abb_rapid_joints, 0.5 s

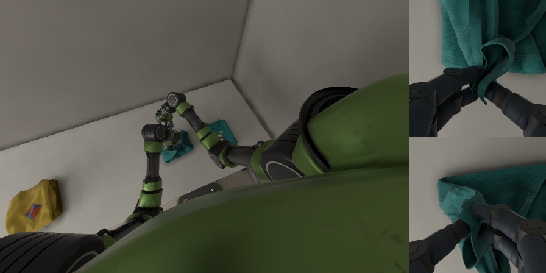R joints -17 19 87 47 -87 118, 551 31 144, -5 18 -98, -8 -98 -18, 0, tips 0 -10 146, 12 3 147, -12 5 147. L joints -25 -1 116 26 -97 123, 422 32 143, 5 17 -98, 3 -98 -17, 0, tips 0 10 144, 12 -6 147, -12 -5 147. Torso joints 677. Base. Camera 90 -33 880, 39 -16 -90, -39 -92 0
T_ROB_R: MoveAbsJ [-17.3,19.0,86.6,46.8,-86.8,118.4], vmax, fine, tool0;
T_ROB_R: g_MoveTo 0.0;
T_ROB_R: Set_thumb [0.0,-9.5,145.5];
T_ROB_R: Set_index [11.5,3.4,146.6];
T_ROB_R: Set_middle [-11.5,5.2,146.9];
T_ROB_L: MoveAbsJ [-25.0,-0.5,115.9,25.7,-97.2,122.9], vmax, fine, tool0;
T_ROB_L: g_MoveTo 0.0;
T_ROB_L: Set_thumb [0.0,9.6,144.2];
T_ROB_L: Set_index [11.5,-6.0,147.4];
T_ROB_L: Set_middle [-11.5,-5.4,146.9];
Set_torso [676.7];
Set_base [0.0,0.0,0.0];

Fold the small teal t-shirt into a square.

T_ROB_R: MoveAbsJ [-17.1,18.9,86.7,46.9,-86.9,118.3], vmax, fine, tool0;
T_ROB_R: g_MoveTo 0.2;
T_ROB_R: Set_thumb [0.0,17.9,129.4];
T_ROB_R: Set_index [11.5,-17.5,135.1];
T_ROB_R: Set_middle [-11.5,-16.1,135.5];
T_ROB_L: MoveAbsJ [-25.5,-0.3,115.7,25.3,-97.3,123.3], vmax, fine, tool0;
T_ROB_L: Set_thumb [0.0,-14.7,130.3];
T_ROB_L: Set_index [11.5,17.1,134.7];
T_ROB_L: Set_middle [-11.5,15.4,135.4];
Set_base [-0.7,0.1,0.0];
